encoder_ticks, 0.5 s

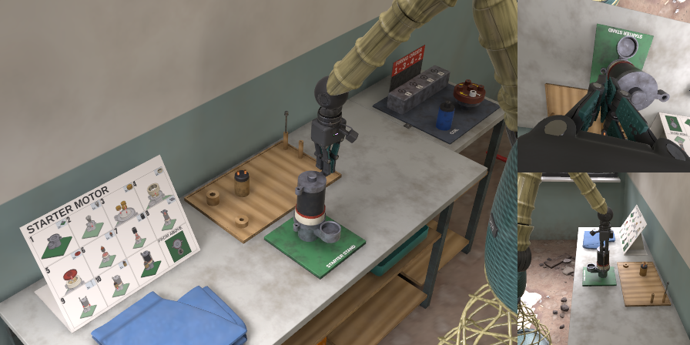R joints 155 -9 -12 126 25 -33 20, 585 -274 239, 0 1 -100, 76 65 1, 3. Torso joints 614. Camera 689 1177 1358, 4 -78 -62, -100 -5 0
3811,1951,1907,3480,2332,1669,2277,3,614

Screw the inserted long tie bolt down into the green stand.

3811,1944,1904,3479,2339,1665,2292,23,614
